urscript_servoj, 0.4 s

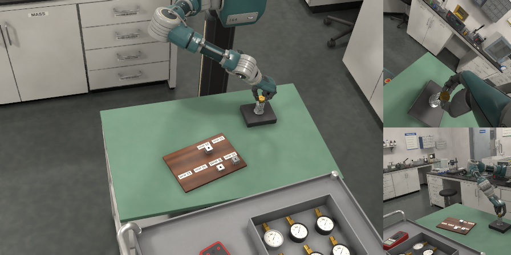R joints 111 39 -119 106 129 -42 -46, 467 -6 914, -1 -1 -100, -3 100 -1, 19, tips 15 31 124, 24 64 125, 6 66 125, -10 42 56, -22 42 51. Torso joints 619. Base. Camera 1762 -693 2351, -63 20 -75, 25 97 5
servoj([1.9390, 0.6726, -2.0749, 1.8522, 2.2580, -0.7347, -0.7995])
rq_move(205)
set_thumb([0.015, 0.031, 0.124])
set_index([0.024, 0.064, 0.125])
set_middle([0.006, 0.066, 0.125])
set_ring([-0.010, 0.042, 0.056])
set_little([-0.022, 0.042, 0.051])
set_torso([0.619])
set_base([0.000, 0.000, 0.0000])

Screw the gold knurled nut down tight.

servoj([2.1339, 0.6292, -2.3083, 1.9912, 2.0922, -0.4397, -0.3232])
rq_move(244)
set_thumb([0.020, 0.061, 0.111])
set_index([0.021, 0.050, 0.120])
set_middle([0.006, 0.050, 0.118])
set_ring([-0.010, 0.043, 0.056])
